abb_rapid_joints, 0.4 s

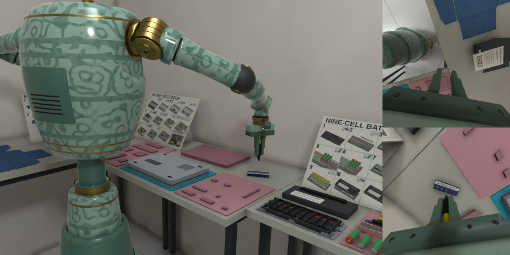R joints 50 56 -66 62 98 -82 -17, 456 -496 105, 0 -2 -100, -71 70 -1, 12. L joints 42 90 -71 131 90 -79 18, 264 386 199, 1 0 -100, 76 65 1, 22. Torso joints 467. Base. Camera -842 -793 506, 88 42 -22, 43 -90 1
T_ROB_R: MoveAbsJ [50.3,55.9,-66.4,62.3,97.8,-81.5,-17.3], vmax, fine, tool0;
T_ROB_R: g_MoveTo 12.1;
T_ROB_L: MoveAbsJ [41.9,89.6,-71.2,130.7,89.8,-78.6,18.2], vmax, fine, tool0;
T_ROB_L: g_MoveTo 22.2;
Set_torso [467.3];
Set_base [0.0,0.0,0.0];

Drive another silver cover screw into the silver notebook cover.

T_ROB_R: MoveAbsJ [49.7,55.3,-66.1,60.9,98.0,-80.4,-18.9], vmax, fine, tool0;
T_ROB_R: g_MoveTo 0.4;
